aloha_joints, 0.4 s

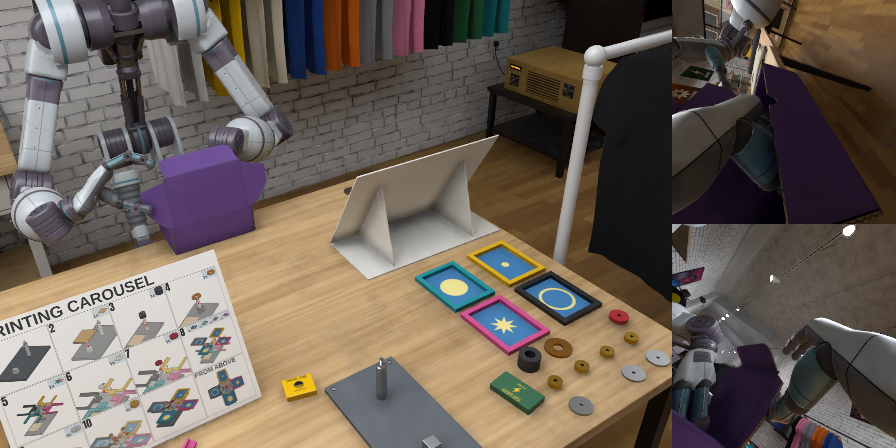R joints 28 23 0 96 133 -65 -97, 657 -162 202, 44 87 -21, -13 29 95, 97, tips 20 -2 153, 30 116 155, 5 116 155. L joints 36 25 -36 114 37 -59 -54, 651 -7 24, 63 0 -78, -5 100 -5, 85, tips 21 -5 153, 30 -111 154, 6 -111 155. Torso joints 520. Base. Camera 2092 -444 907, -74 43 -52, 52 85 -4
[0.637, 0.439, -0.628, 1.992, 0.650, -1.028, -0.951, 0.72, 0.021, -0.005, 0.153, 0.030, -0.111, 0.154, 0.006, -0.111, 0.155, 0.494, 0.409, -0.002, 1.674, 2.325, -1.138, -1.693, 0.82, 0.020, -0.002, 0.153, 0.030, 0.116, 0.155, 0.005, 0.116, 0.155, 0.520, 0.000, 0.000, 0.000]

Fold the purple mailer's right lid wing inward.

[0.637, 0.439, -0.636, 1.968, 0.661, -1.025, -0.963, 0.59, 0.032, -0.010, 0.154, 0.035, -0.107, 0.156, 0.006, -0.110, 0.155, 0.442, 0.390, -0.030, 1.793, 2.291, -1.059, -1.668, 0.96, 0.023, -0.012, 0.153, 0.030, 0.126, 0.155, 0.005, 0.126, 0.155, 0.519, 0.000, 0.000, 0.000]
